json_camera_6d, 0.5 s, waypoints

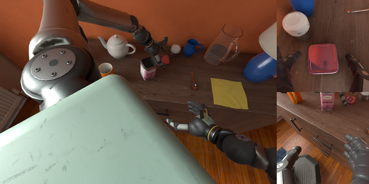R 184 94 548, -39 -26 88, 86 -45 25, 106, tips 0 -63 145, 23 61 147, 0 61 147, -23 61 147. L 162 -220 808, 65 35 67, -7 91 -41, 107, tips 0 64 145, 23 -101 130, 0 -61 147, -23 -101 130. Camera 634, 0 -48 -88
{"right": {"position": [0.184, 0.094, 0.548], "rotation": [-0.333, -0.856, -0.396, 0.859, -0.448, 0.247], "gripper": 0.106, "thumb": [0.000, -0.063, 0.145], "index": [0.023, 0.061, 0.147], "middle": [0.000, 0.061, 0.147], "ring": [-0.023, 0.061, 0.147]}, "left": {"position": [0.162, -0.220, 0.808], "rotation": [0.758, -0.217, -0.615, -0.070, 0.911, -0.407], "gripper": 0.107, "thumb": [0.000, 0.064, 0.145], "index": [0.023, -0.101, 0.130], "middle": [0.000, -0.061, 0.147], "ring": [-0.023, -0.101, 0.130]}}

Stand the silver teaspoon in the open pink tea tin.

{"right": {"position": [0.184, 0.095, 0.547], "rotation": [-0.333, -0.856, -0.396, 0.859, -0.449, 0.246], "gripper": 0.107, "thumb": [0.000, -0.063, 0.145], "index": [0.023, 0.061, 0.147], "middle": [0.000, 0.061, 0.147], "ring": [-0.023, 0.061, 0.147]}, "left": {"position": [0.178, -0.257, 0.718], "rotation": [0.779, 0.000, -0.627, -0.239, 0.925, -0.296], "gripper": 0.089, "thumb": [0.000, 0.054, 0.144], "index": [0.023, -0.103, 0.129], "middle": [0.000, -0.050, 0.147], "ring": [-0.023, -0.103, 0.129]}}
